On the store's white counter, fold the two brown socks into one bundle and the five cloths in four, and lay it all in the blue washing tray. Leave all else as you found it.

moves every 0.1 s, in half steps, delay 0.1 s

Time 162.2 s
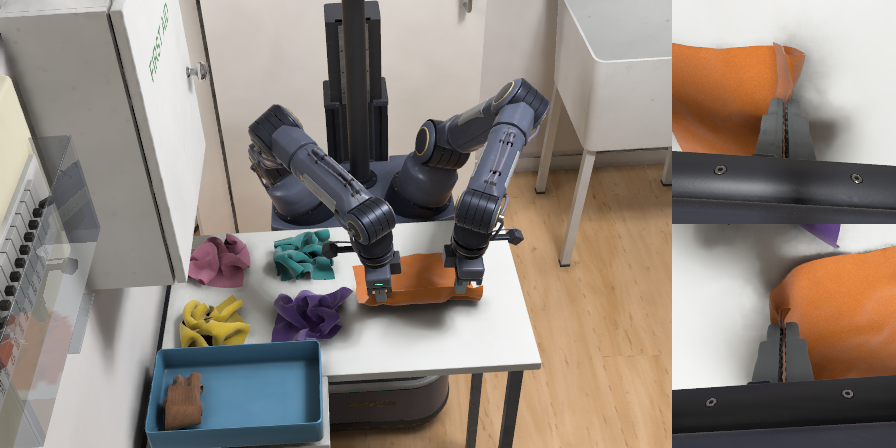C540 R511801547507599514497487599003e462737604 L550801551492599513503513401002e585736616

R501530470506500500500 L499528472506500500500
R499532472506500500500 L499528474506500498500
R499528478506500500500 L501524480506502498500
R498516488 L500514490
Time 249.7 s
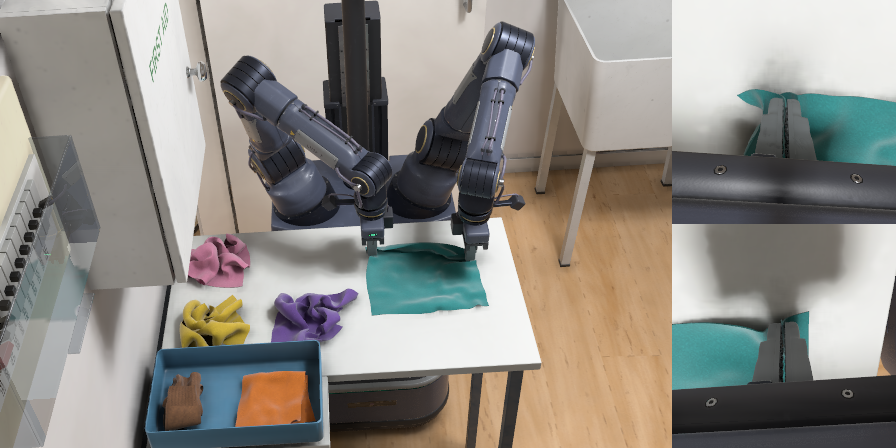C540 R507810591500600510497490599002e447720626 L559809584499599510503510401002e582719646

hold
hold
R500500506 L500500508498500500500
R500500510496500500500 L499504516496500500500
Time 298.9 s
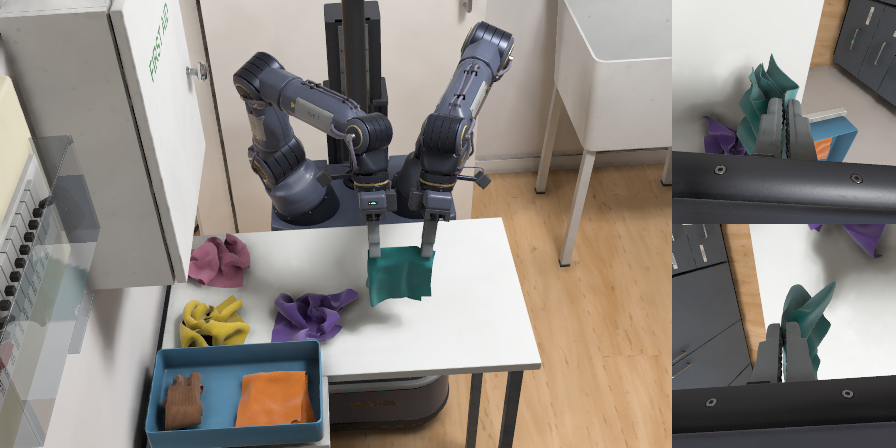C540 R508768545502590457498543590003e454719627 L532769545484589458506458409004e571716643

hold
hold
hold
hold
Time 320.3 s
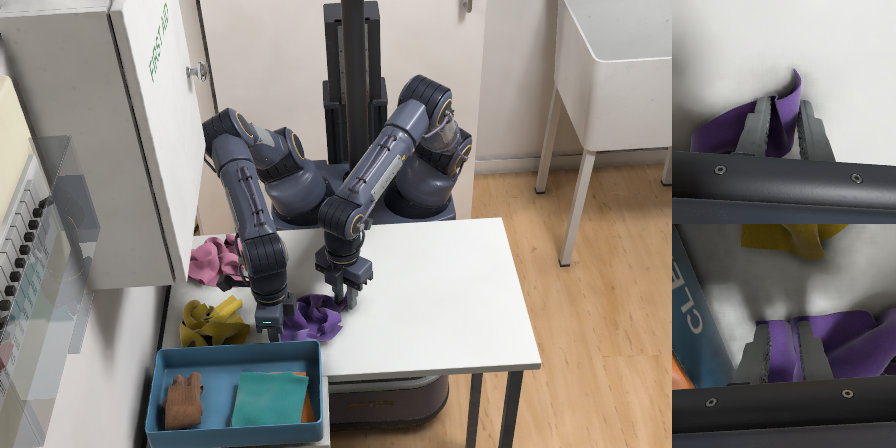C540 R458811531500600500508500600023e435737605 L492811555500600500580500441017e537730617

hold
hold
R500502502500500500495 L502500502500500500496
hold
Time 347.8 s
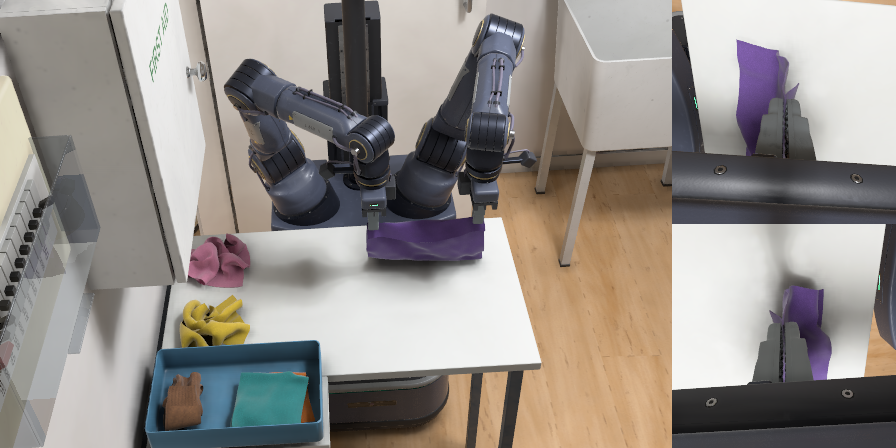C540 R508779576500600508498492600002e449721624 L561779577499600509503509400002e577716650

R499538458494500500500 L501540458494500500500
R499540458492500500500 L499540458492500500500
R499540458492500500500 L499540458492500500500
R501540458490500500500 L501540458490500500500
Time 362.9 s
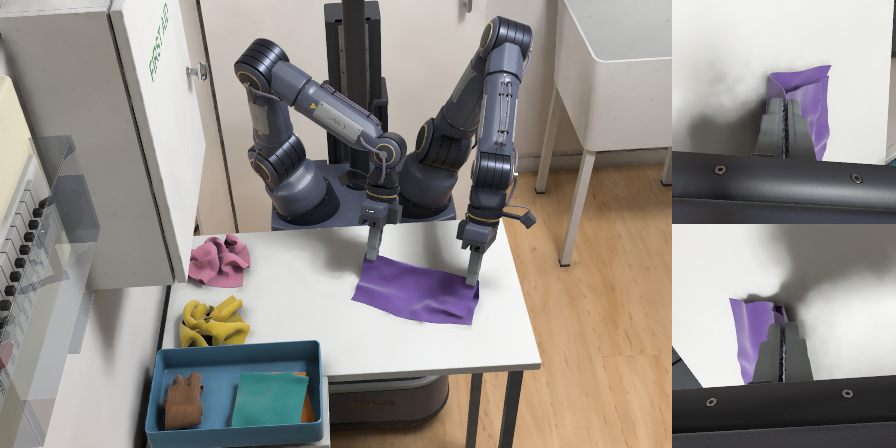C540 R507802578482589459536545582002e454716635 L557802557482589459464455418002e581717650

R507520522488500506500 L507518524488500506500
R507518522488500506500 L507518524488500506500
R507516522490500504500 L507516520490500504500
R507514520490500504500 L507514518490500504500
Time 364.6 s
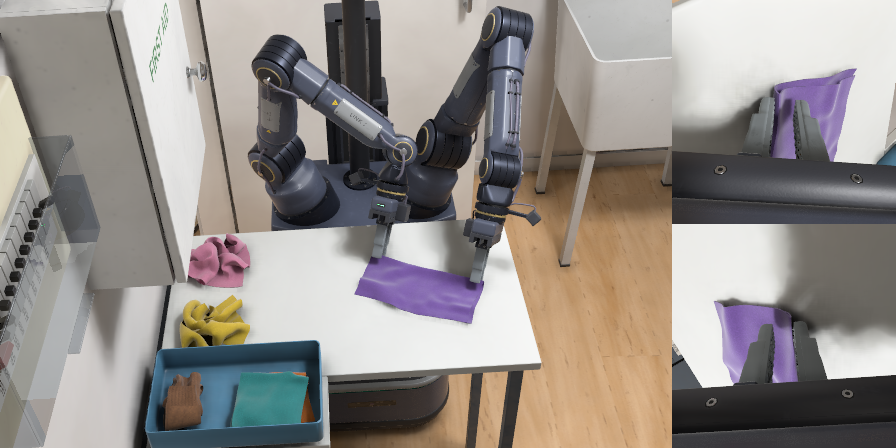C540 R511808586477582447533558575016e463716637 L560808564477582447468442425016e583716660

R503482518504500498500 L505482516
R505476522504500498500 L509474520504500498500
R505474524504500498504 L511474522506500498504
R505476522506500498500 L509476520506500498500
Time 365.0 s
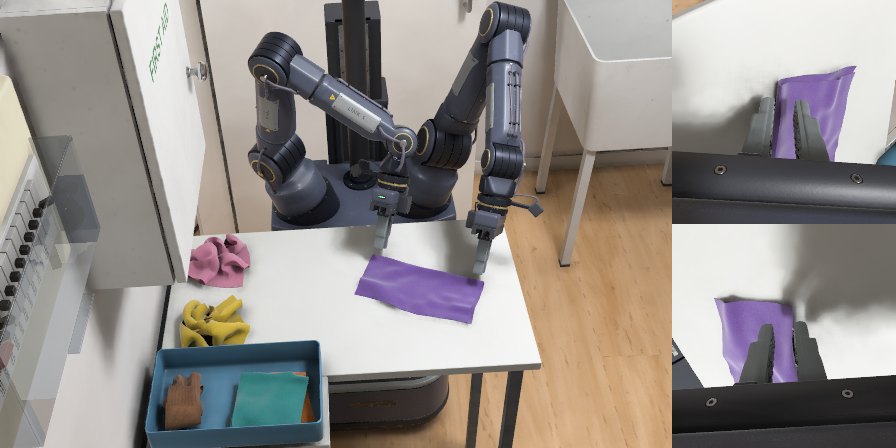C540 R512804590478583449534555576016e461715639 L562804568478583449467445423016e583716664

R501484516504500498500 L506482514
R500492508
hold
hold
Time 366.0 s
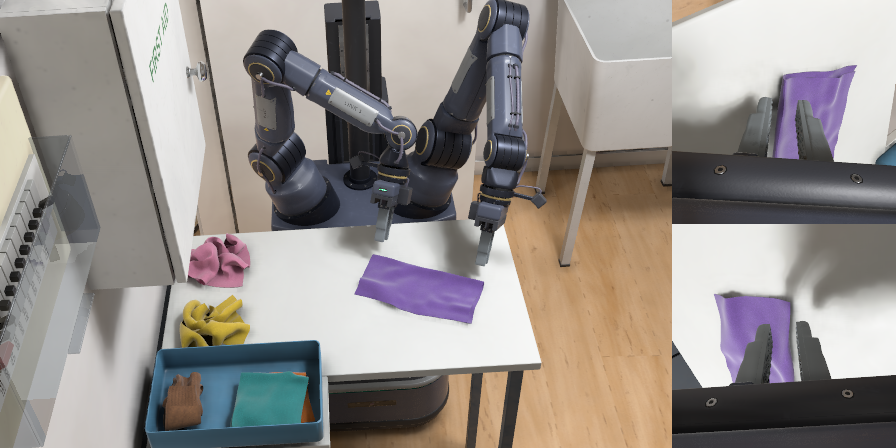C540 R512801591480586453530551580020e458714640 L563800570479586453470448420020e582716668

R491488474518474505500 L488490506516478509505
R489488472518472505500 L488490506518476509500
R489488472518470503500 L488490504518474511500
R489488470520468503500 L488490504518472511500
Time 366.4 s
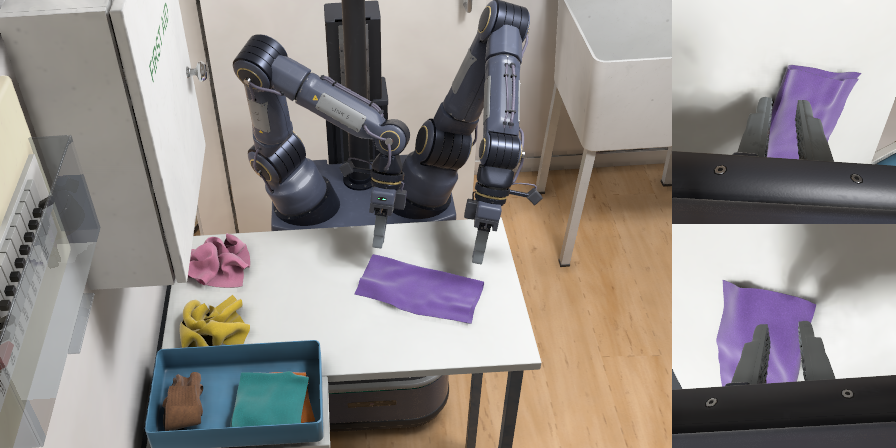C540 R510799585485591461511540591024e453715637 L561799571480589460488457410021e583716666

R491488468518468505508 L486492506518474509505
R493492468518468505500 L484492505516474509500
R495496468516468503500 L484494505514472508500
R499498466516468501500 L484496505512472506500
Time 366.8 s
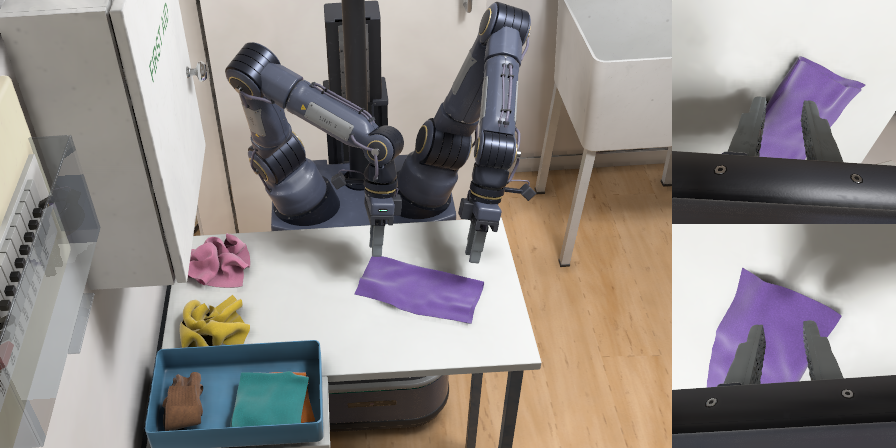C540 R509797577491595472488527595032e450717633 L558797571481593467510468406030e583716663

R501498466516470501505 L484500507512474506505
R503500462516468501500 L480500507512474506500
R507500458516468501500 L478500507510474504500
R509500456514468500500 L478500509510474504500
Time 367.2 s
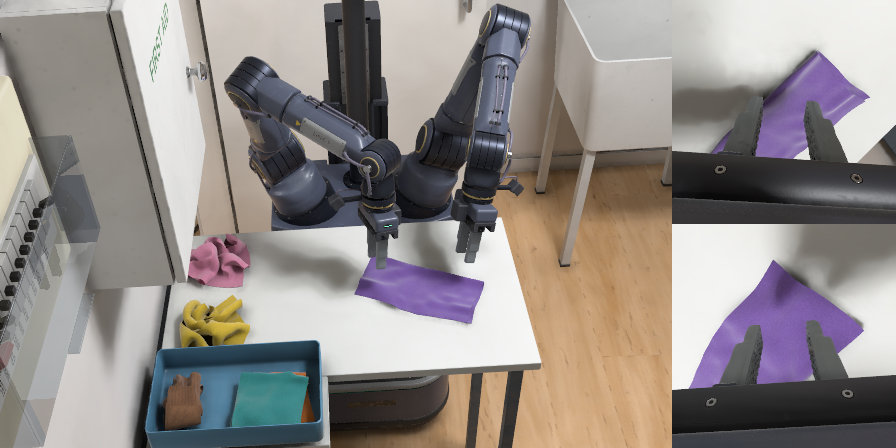C540 R509797569496598482465515593037e449720625 L554797572483594472530478407035e582716661

R512502454514466500500 L478500509510472504500
R511502456514468498500 L476500509508472504500
R513502460514468498500 L476502509508474504500
R513502464512468496500 L476502509508472504500
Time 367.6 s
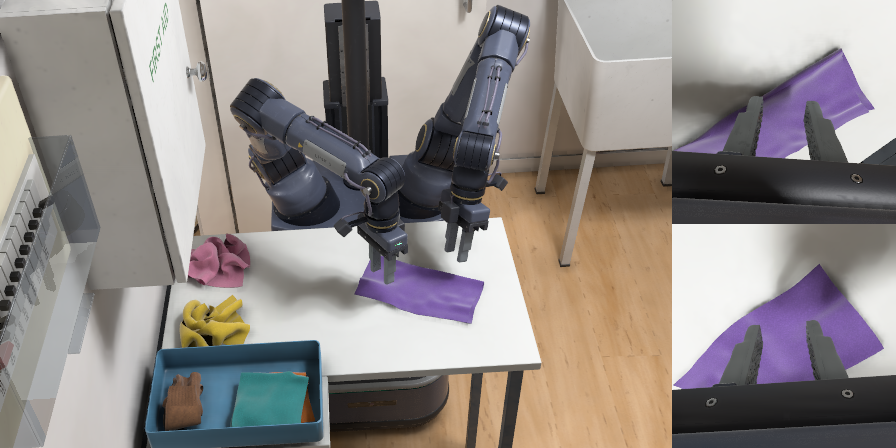C540 R512797559499600493444506583037e452727615 L550798574486596475549485414035e582716659

R515504470510470496507 L476502505508472504509
R515502476508472498500 L476502505508472504500
R517504483506472498500 L476502503508472504500
R516506491504474498500 L476504501508472502500
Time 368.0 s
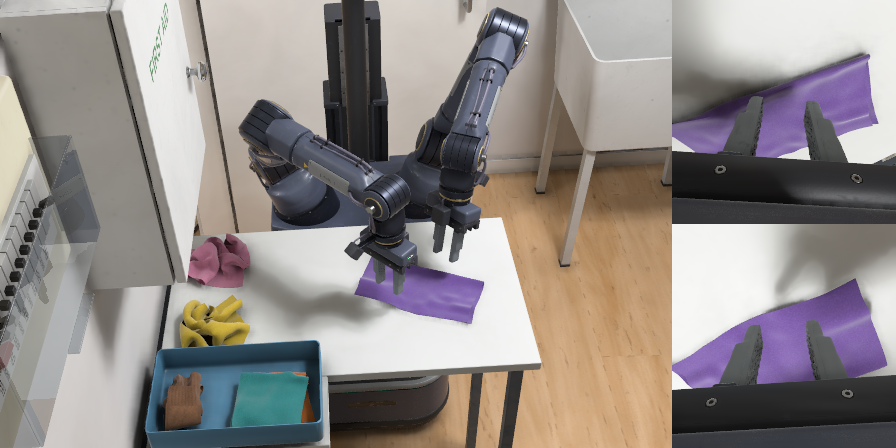C540 R515798553502600501427501568037e456734606 L545799575488597478566491426035e581716656

R518508495504474498500 L476508499508470502500
R520512497502474498500 L476512497508468502500
R522516497502474498500 L476514497508468502500
R524518499502476498500 L476516497508468502500
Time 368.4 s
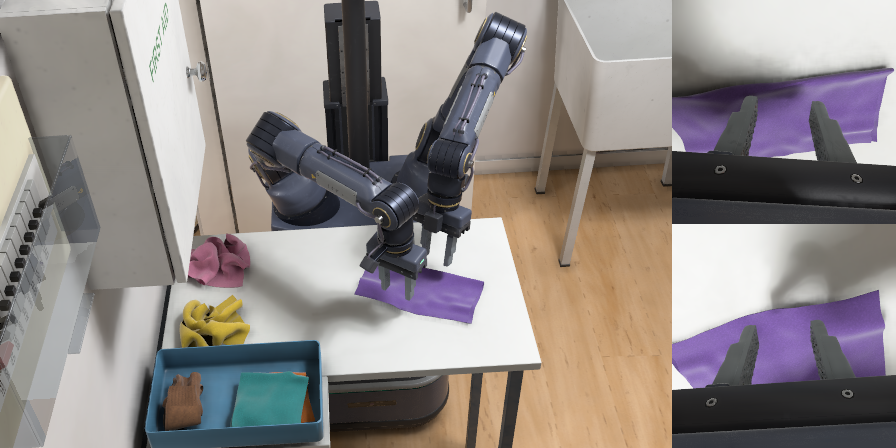C540 R520801551502600504415500553044e460738603 L540801574491598481582497443044e579716652

R522518499502478498500 L478514495506470500500
R520516499502480498500 L480514495506474500500
R516512499500484498500 L484512497506478500500
R510506500500492500500 L490506500
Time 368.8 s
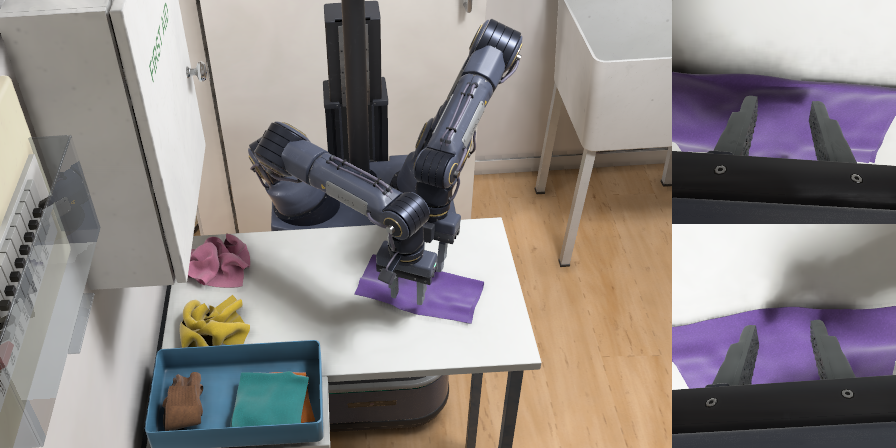C540 R524805551503600506408500539044e464743599 L535804573494599485592500461044e575717645

L496500502500496500500
hold
hold
hold
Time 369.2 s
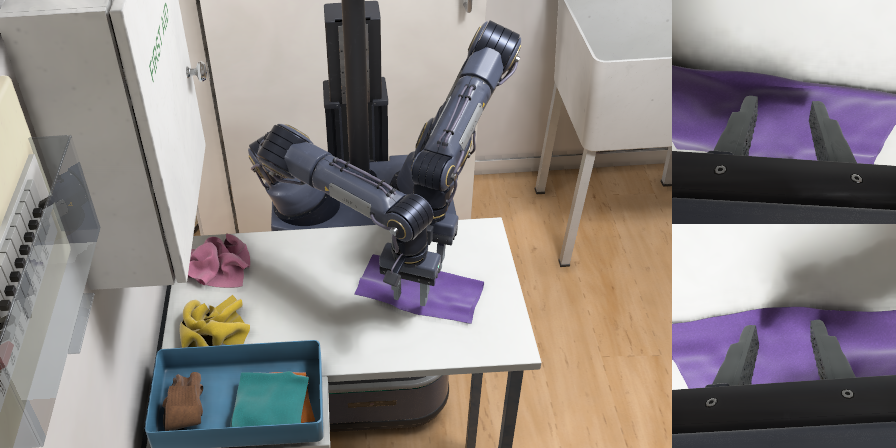C540 R525805550502600506407500537044e465744599 L535805573494599485593500464044e574717644

hold
R502512508 L496512500
R506524514 L494524500
R504524510 L496522502
R500516504 L500514502
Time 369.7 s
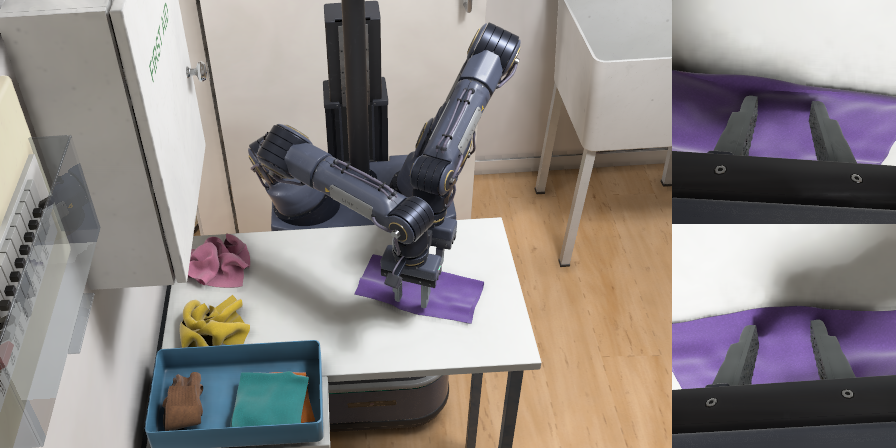C540 R526808552502600506407500536044e465744599 L534808572494599485593500464044e574717643

R500508502 L500508502
R500506502 L500506502
R498506502 L498506502
R498504502
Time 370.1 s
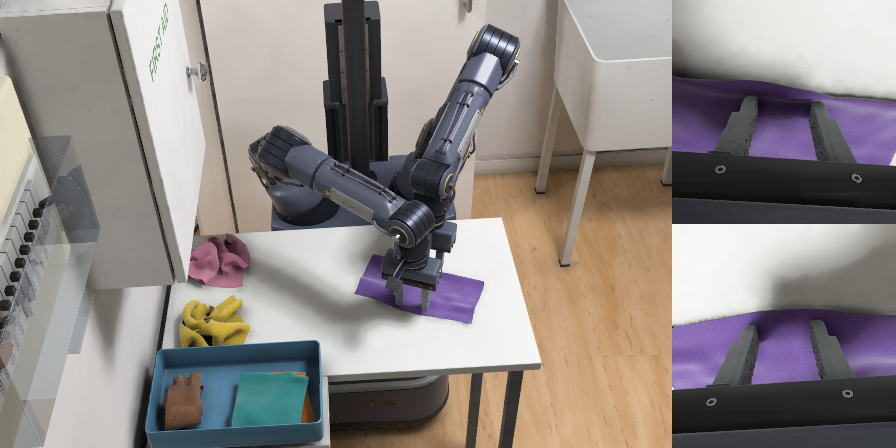C540 R526811552502600506407500537044e465744598 L534810572494599485593500464044e574717642

hold
L500502502
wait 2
R498502502500500500493 L500500502500500500493
hold
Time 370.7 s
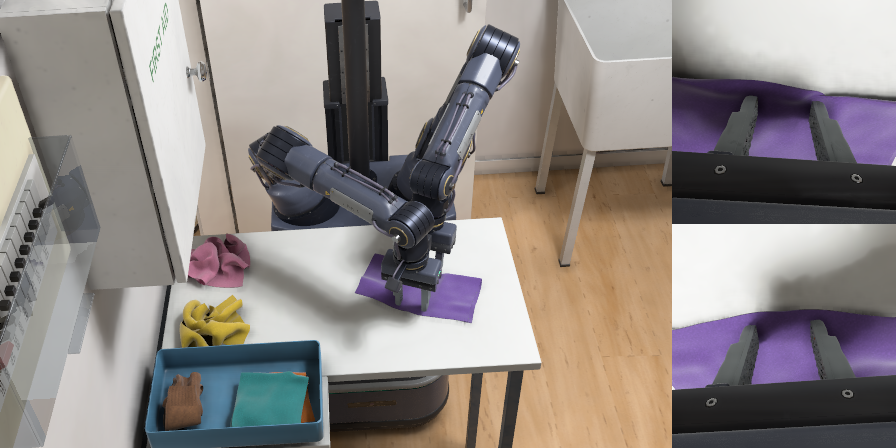C540 R526811552503600506407500537044e465744598 L534811572494599485593500464044e573717641

hold
L500500502500500500504
hold
hold
R500502502500500500497 L500500502500500500497
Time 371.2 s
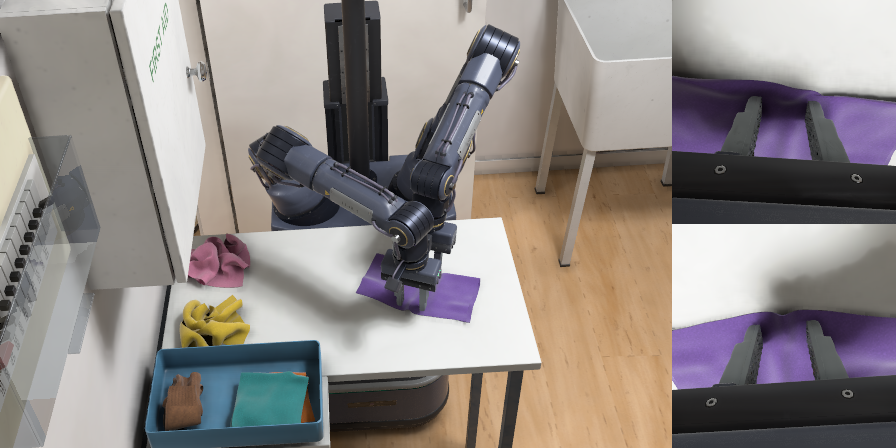C540 R526811552503600506407500537037e465744598 L534811572494599485593500464037e574717641

hold
hold
hold
R500502502500500500495 L498500502500500500495
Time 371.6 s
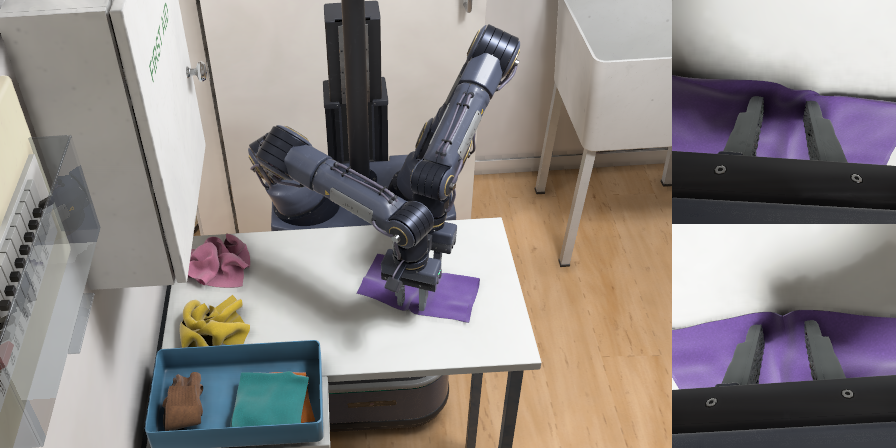C540 R526811552503600506407500537034e465744598 L534811572494599485593500464034e574717641

hold
R498502500500500500496 L498500502500500500496
hold
hold
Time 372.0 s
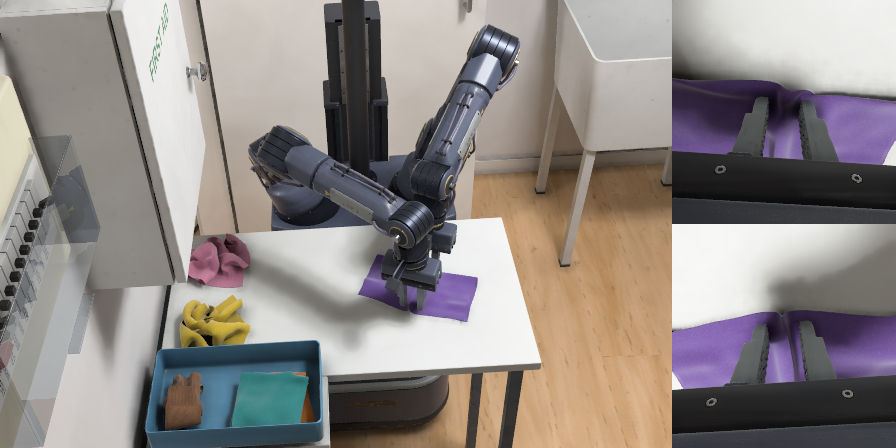C540 R526811552503600506407500537026e465744598 L534811572494599485593500464026e574717641

R498502502500500500496 L498500502500500500496
hold
R500502502500500500495 L500500502500500500495
hold
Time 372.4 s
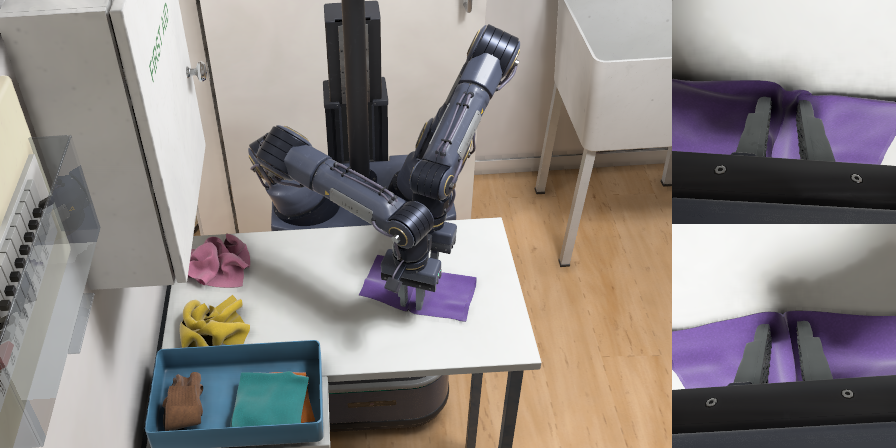C540 R526811552503600506407500537022e465744598 L534810572494599485593500464022e573717641

hold
hold
R498502502500500500496 L498500502500500500496
hold
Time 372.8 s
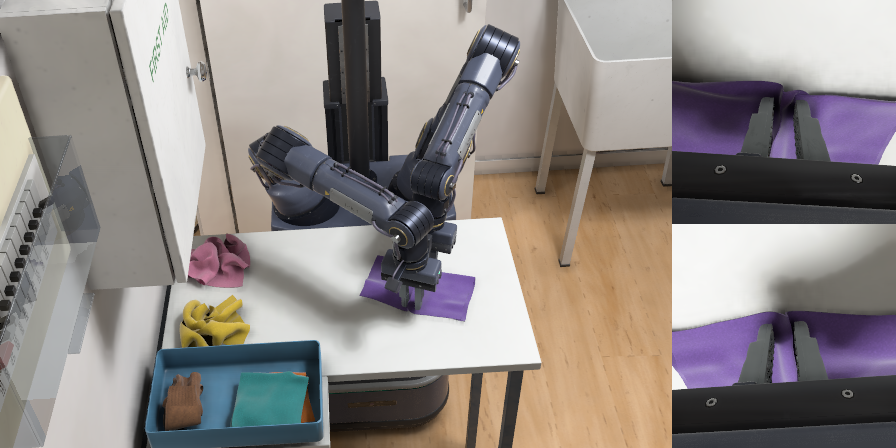C540 R526811552503600506407500537013e465744598 L534811572494599485593500464013e574717641

hold
R500502502500500500496 L500500502500500500497
L500500502500500500497
R500502502500500500496 L498500502500500500496
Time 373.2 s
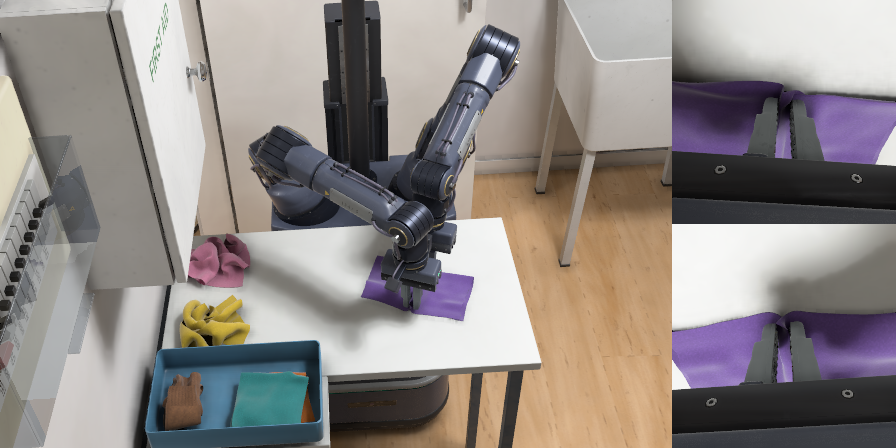C540 R526811552503600506407500537010e465744598 L534811572494599485593500464011e574717641

hold
R498502502500500500503
R498502502500500500495 L500502502
hold
L500502502500500500490
hold
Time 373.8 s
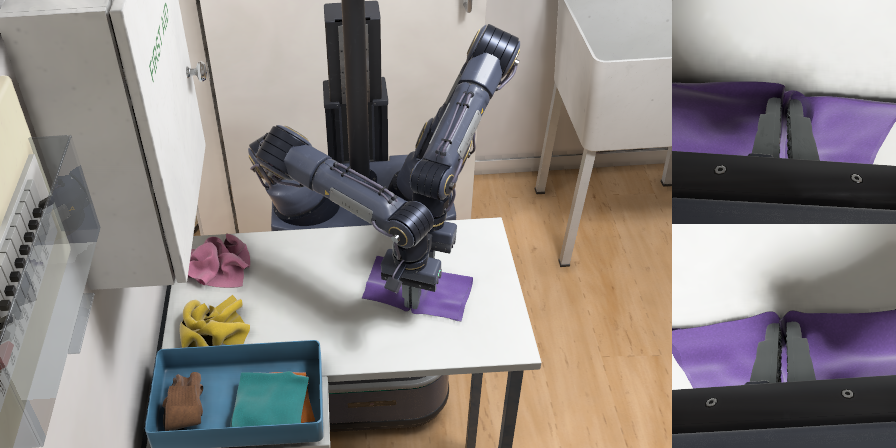C540 R526811552503600506407500537004e465744598 L534810572494599485593500464006e574717641

hold
hold
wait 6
R498484500 L498484502
R498466500 L500466502
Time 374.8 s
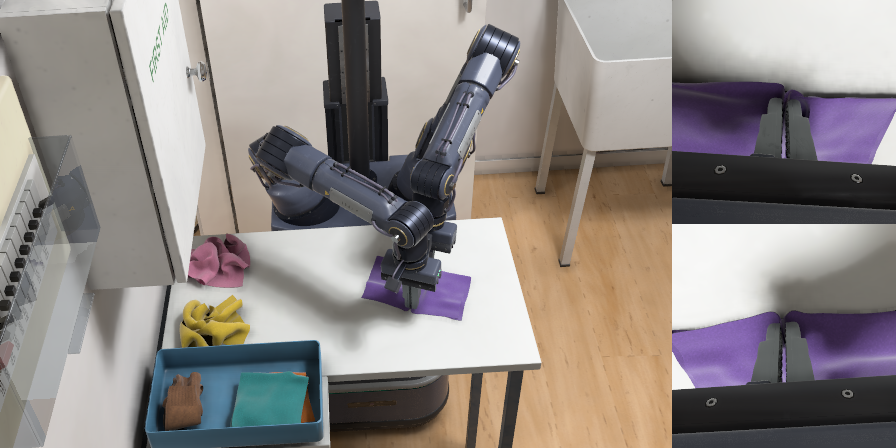C540 R526811552503600506407500537003e465744598 L534810572494599485593500464003e574717641

R500450502 L500452502
R500442502 L498446502
R494436502498506498500 L498438500500506498500
R490432500498512498500 L498434496498512498500
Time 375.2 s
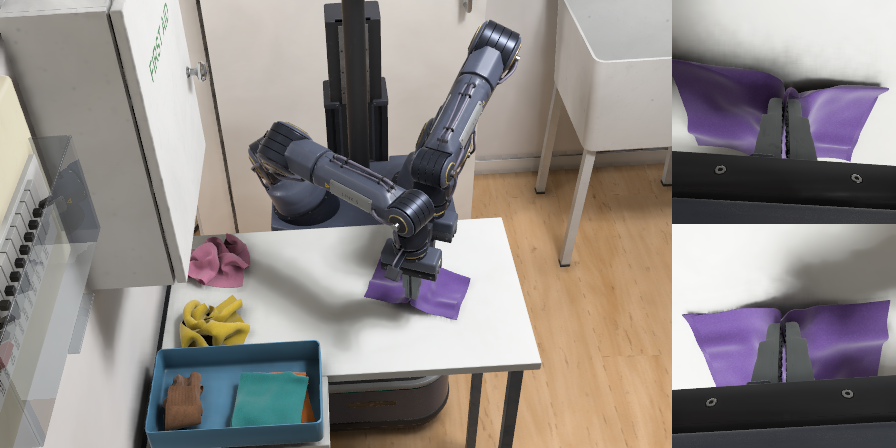C540 R526802552503600506407500537003e466742600 L534801572494599485593500464003e575716645

R482428497498522496500 L498428490496522496500
R478426495496530494500 L499426484496528494500
R474434495496532492500 L497434482496532492500
R474444493496534494500 L497444482496532492500
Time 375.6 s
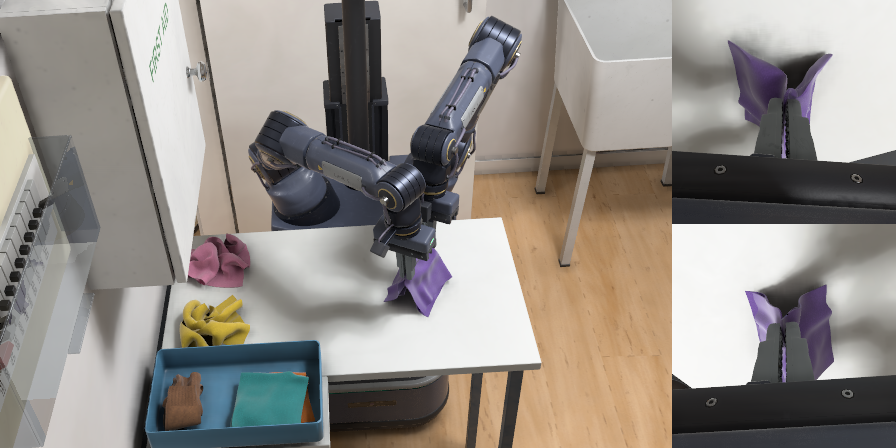C540 R523787551507600504414504550003e464738604 L534786570495599484587497451003e575716647

R474456491494534496500 L495456478494532494500
R476464491492532498500 L495466476492532494500
R474470489490532496500 L493472472490532494500
R474474487486534496500 L491474468488532494500
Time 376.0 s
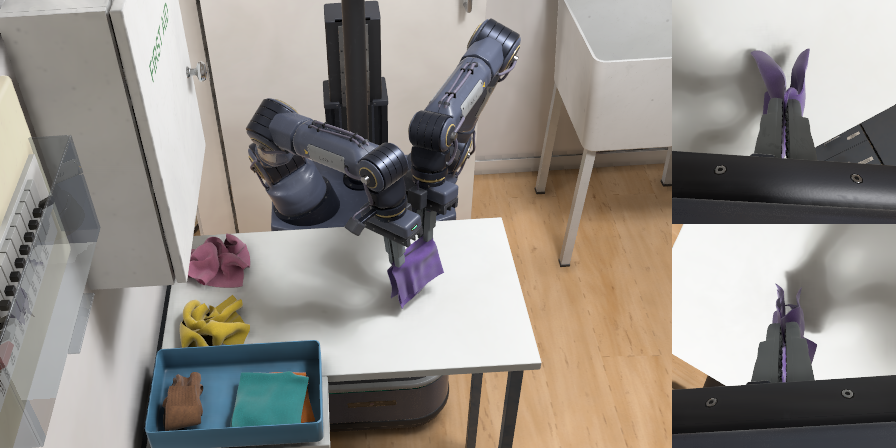C540 R518777549511599498428509569003e460733608 L533777565495598481573490432003e574716645

R474476487484534495500 L489476466486532494500
R474476485484536493500 L487476464484532493500
R474480485484534491500 L487480462482532493500
R474482485484532491500e469484521 L487482462482532493500
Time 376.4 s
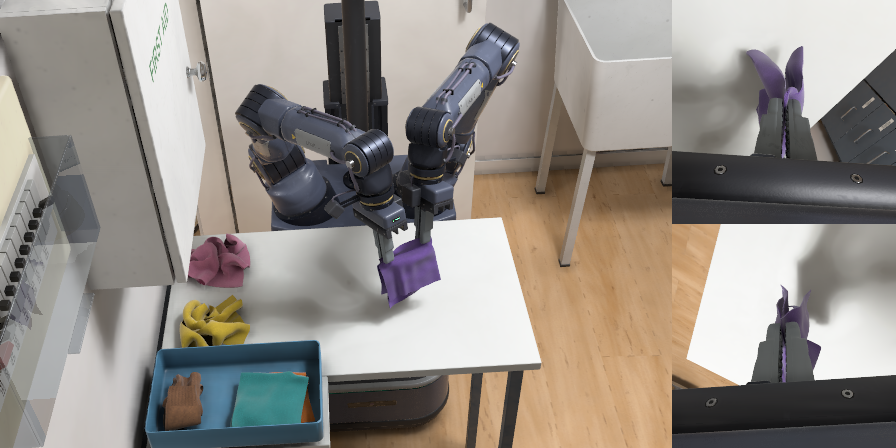C540 R513772546512598484449520583003e454728613 L531771557495596473554480418003e573717642

R476484485484530491500 L487482466484528493500
R478484487484528491500 L487484468484526491500
R482486489486524492500 L489486474486522494500
R484486491490520492500 L493488478488518494500
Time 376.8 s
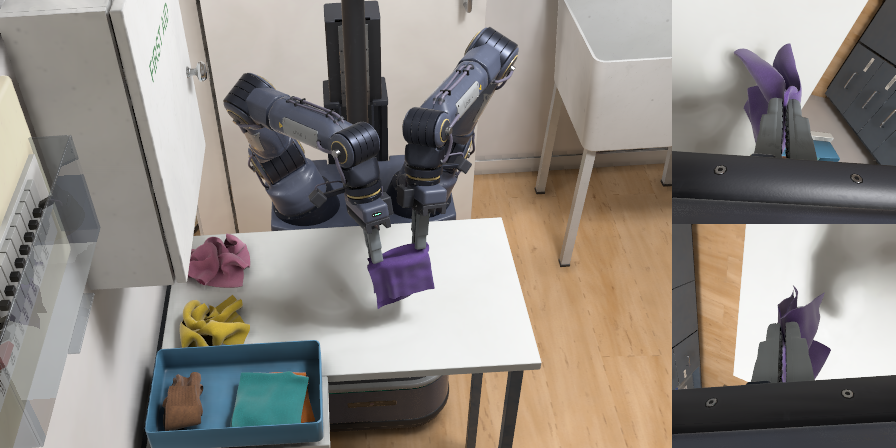C540 R508769542513595470470533590003e449725618 L529768549493593464534468412003e572718639

L496492488494510496500
R496498500498504500500
hold
hold
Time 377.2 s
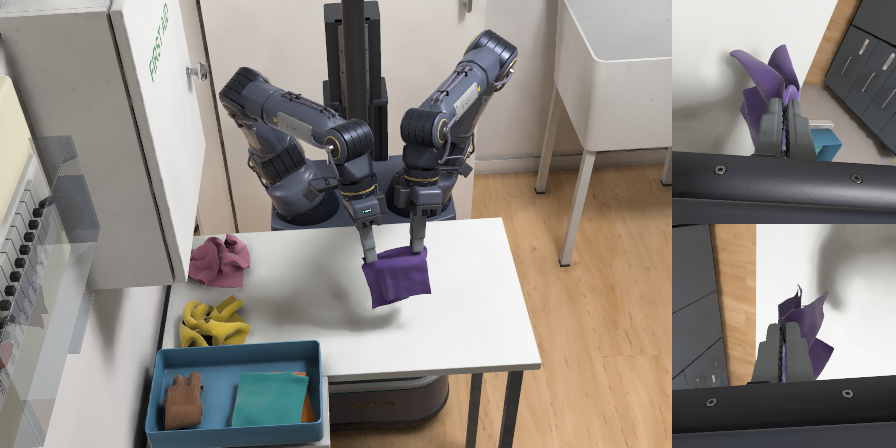C540 R506767541514593465480537590003e447723620 L528766546492591460525463411003e571718637

hold
hold
hold
R478496485492504500500 L481498483490504500500
R455496466482508499500 L457496463482508499500
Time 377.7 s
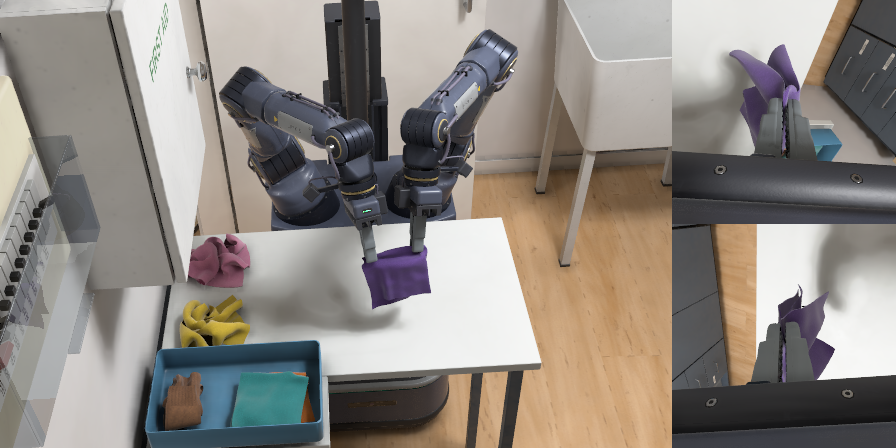C540 R506767541513593465480538590003e447723620 L528767546492591460525463411003e572718637

R437494456476512497500 L442494448476508497500
R432494452474514497500 L436494442474508497500
R426492445470514497500 L430492436470510497500
R426494443470512499500 L430494432470510495500
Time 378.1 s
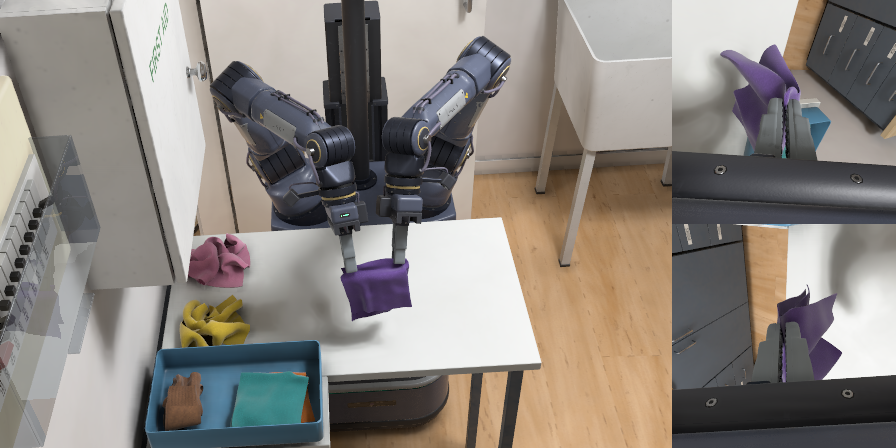C540 R495766532511586450487551585003e441722624 L517766536490584447520450416003e566720632

R430496444472512499500 L434494434470508497500
R432496444472512499500 L436494436470506497500
R436496444472510499500 L440496436472506499500
R438496444472508501500 L442496438474504501500
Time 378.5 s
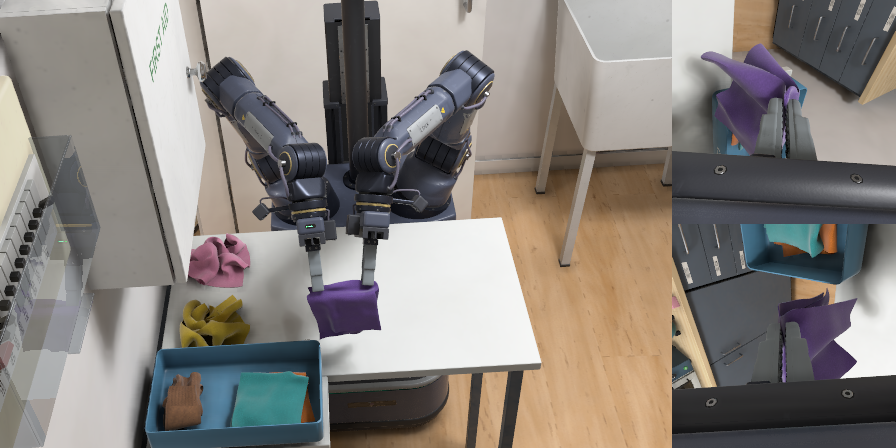C540 R480766519508573433495568573003e436721627 L502765521489572431513433427003e557723624

R442498444474506501500 L446496438474504501500
R440498442474506501500 L444496436472504501500
R444498444474508501500 L448498438474502501500
R448498444476508501500 L452498440474502503500
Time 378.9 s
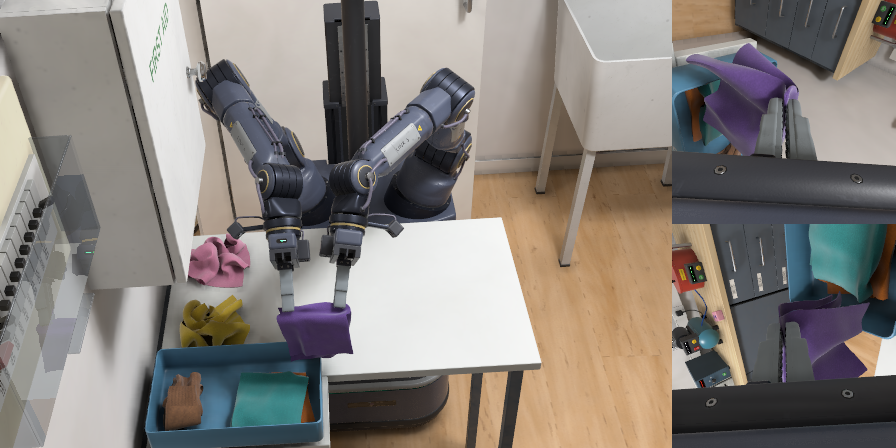C540 R467765507504559420498580559003e434722626 L489765508485558420511421440003e546728617

R456498446480506503500 L460496443476502503500
R462498451482504503500 L466496447480502501500
R469502455486504502500 L474500451484502501500
R475506457488504502500 L479506455486500504500
